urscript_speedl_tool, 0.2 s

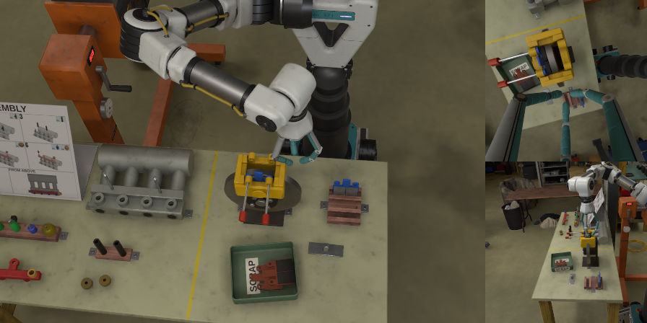R 27 1265 778, 2 100 4, 79 -4 61, 20, tips 0 -16 199, 14 8 200, -14 8 199. Camera 2319, -7 85 52, 100 8 0

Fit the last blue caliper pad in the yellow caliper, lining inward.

speedl(in_tool([-0.097, 0.203, 0.080, 0.04, 0.02, -0.77]), a=5)
rq_move(227)
set_thumb([0.000, 0.000, 0.000])
set_index([0.000, 0.000, 0.000])
set_middle([0.000, 0.000, 0.000])
